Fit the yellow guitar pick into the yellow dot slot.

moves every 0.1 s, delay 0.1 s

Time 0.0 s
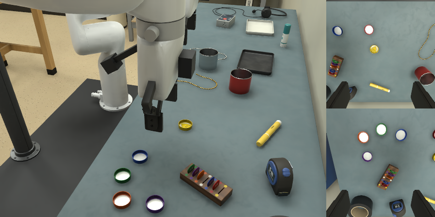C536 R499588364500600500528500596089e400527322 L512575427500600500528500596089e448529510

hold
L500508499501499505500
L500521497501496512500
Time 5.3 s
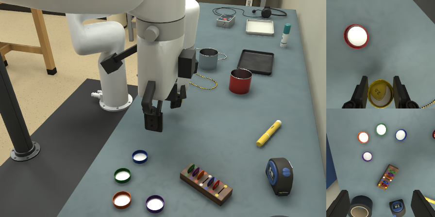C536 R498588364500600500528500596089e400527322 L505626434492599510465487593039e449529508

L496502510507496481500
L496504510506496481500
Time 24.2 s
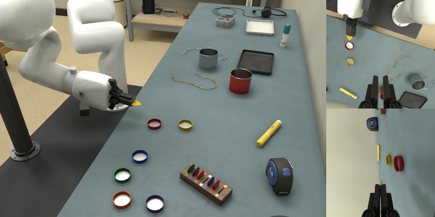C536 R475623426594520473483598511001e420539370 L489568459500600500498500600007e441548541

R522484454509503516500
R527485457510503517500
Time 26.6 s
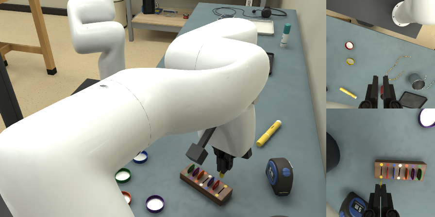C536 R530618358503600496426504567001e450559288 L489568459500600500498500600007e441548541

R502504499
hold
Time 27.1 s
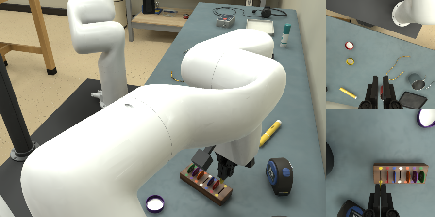C536 R531620358497600498427500568001e454563288 L489568459500600500498500600007e441547540

R500505500
R499510500
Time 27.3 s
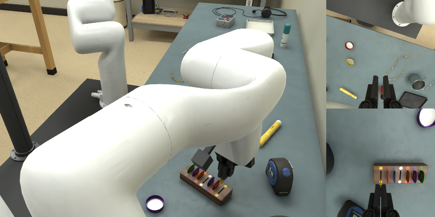C536 R531620358498600498427500569001e454563288 L489568459500600500498500600007e441547540

R499513500
R500511500500500499500
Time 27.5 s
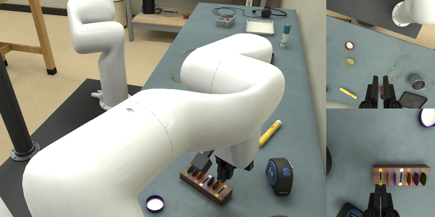C536 R531623358497600497427500569001e454564288 L489568459500600500498500600007e441547540

R500507500
R500503500
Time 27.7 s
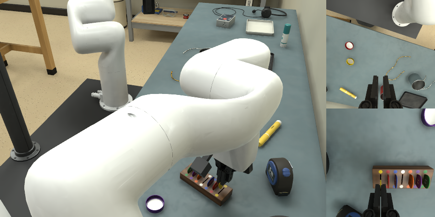C536 R531625358498600497427500568001e454564287 L489568459500600500498500600007e441547540

hold
hold
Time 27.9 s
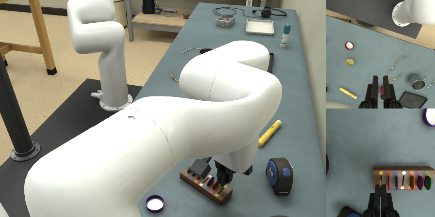C536 R531625358498600497427500569001e454565287 L489568459500600500498500600007e441547540

hold
R500502500
R500503500
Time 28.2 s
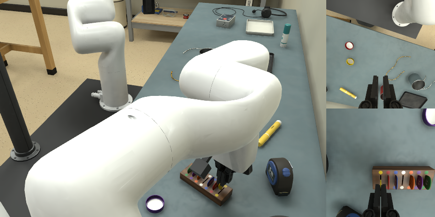C536 R531625358498600497427500569001e454565287 L489568459500600500498500600007e441547540

R500504500
R500504500
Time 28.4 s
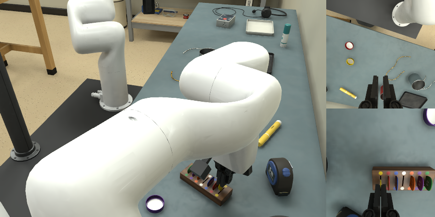C536 R531626358498600497427500569001e454565287 L489568459500600500498500600007e441547540

R500506500
R500507500
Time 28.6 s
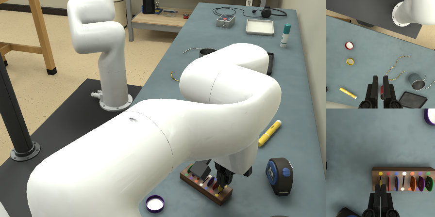C536 R531627358498600497427500569001e454565287 L489568459500600500498500600007e441547540

R500507500
R500506501
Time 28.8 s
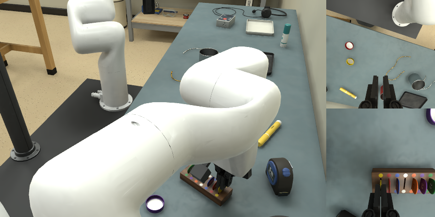C536 R531628358498600497427500569001e455566287 L489568459500600500498500600007e441547540

hold
hold
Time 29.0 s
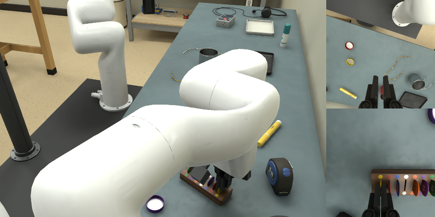C536 R531629358498600497427500568001e455566287 L489568459500600500498500600007e441547540

hold
hold
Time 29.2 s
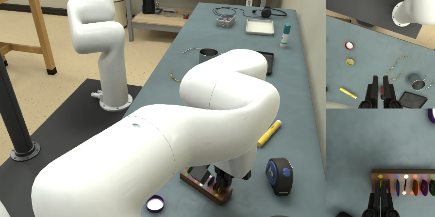C536 R531629358498600497427501568001e455566287 L489568459500600500498500600007e441547540

R500501500501500500510
R500501500501500500504
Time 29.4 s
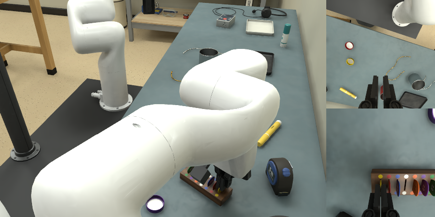C536 R531629358498600497427501568001e455566287 L489568459500600500498500600007e441547540

R500496499
R500488500
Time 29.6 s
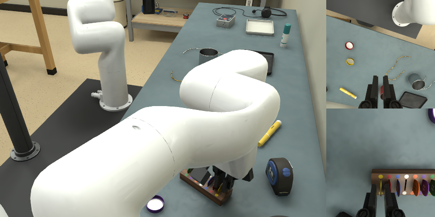C536 R531629358498600498427500568010e455566286 L489568459500600500498500600007e441547540

R501477500
R501470500e499493505
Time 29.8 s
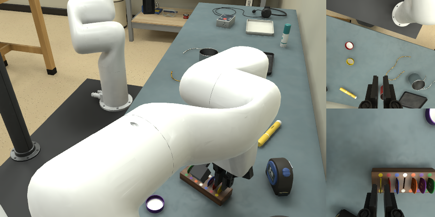C536 R531626358498600498427500569010e454566286 L489568459500600500498500600007e441547540

R500469500e501496505
R500469500e503499505
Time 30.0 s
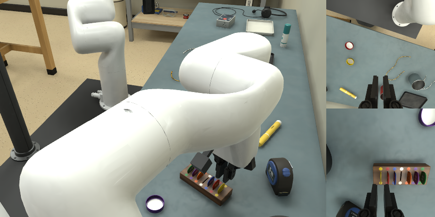C536 R531620358498600498427500568010e454564287 L489568459500600500498500600007e441547540

R500472500500500501530e504499505
R500476500e504499505
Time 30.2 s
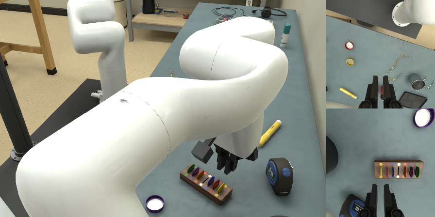C536 R531614358498600498427500568010e454564288 L489568459500600500498500600007e441547540

R500484499e503500504
hold
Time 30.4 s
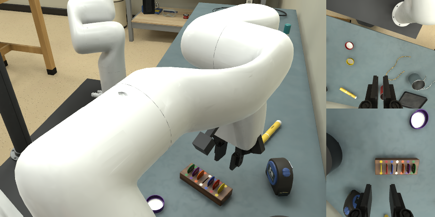C536 R531609358498600499427499569037e455563289 L489568459500600500498500600007e441547540

hold
R500500500499500500500
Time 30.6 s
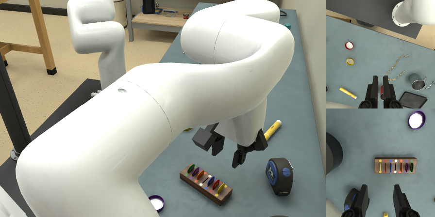C536 R531608358498600498427499568040e455563289 L489568459500600500498500600007e441547540

R500500500
hold
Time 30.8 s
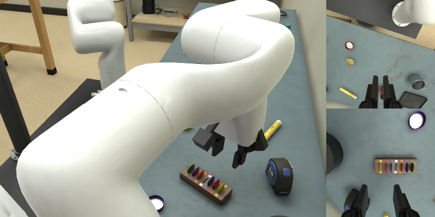C536 R531608358498600498427500568040e455563289 L489568459500600500498500600007e441547540

hold
hold
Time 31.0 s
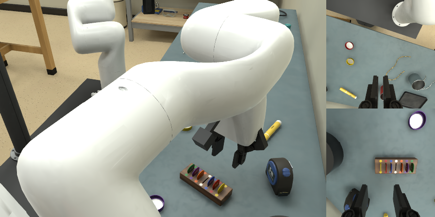C536 R531608358498600498427500568040e455563289 L489568459500600500498500600007e441547540

hold
hold
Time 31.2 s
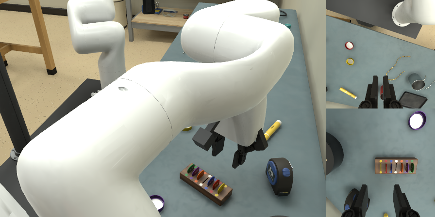C536 R531608358498600498427500568040e455563289 L489568459500600500498500600007e441547540

hold
hold
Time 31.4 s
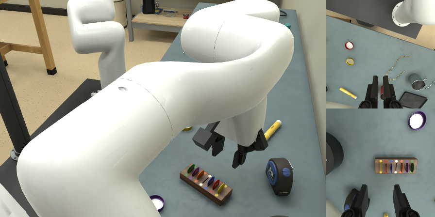C536 R531608358498600498427500568040e455563289 L489568459500600500498500600007e441547540

hold
hold
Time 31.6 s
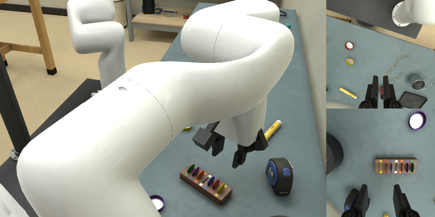C536 R531608358498600498427500568040e455563289 L489568459500600500498500600007e441547540

done
